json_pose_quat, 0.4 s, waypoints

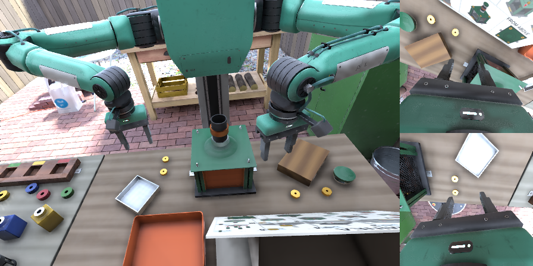R 454 -256 977, 1 1 -100, 25 -97 -1, 65. L 551 149 987, 0 0 -100, 29 -96 0, 61. Base. Camera 912 -6 1392, -75 -8 -65, 0 99 -12
{"right": {"position": [0.454, -0.256, 0.977], "rotation": [0.003, -0.992, -0.126, -0.003], "gripper": 0.065}, "left": {"position": [0.551, 0.149, 0.987], "rotation": [0.001, 0.989, 0.149, 0.000], "gripper": 0.061}, "base": [0.000, 0.000, 0.000]}

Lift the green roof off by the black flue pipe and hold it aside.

{"right": {"position": [0.465, -0.267, 0.999], "rotation": [0.001, -0.992, -0.126, -0.003]}, "left": {"position": [0.500, 0.056, 1.084], "rotation": [0.001, 0.999, 0.043, -0.002]}}
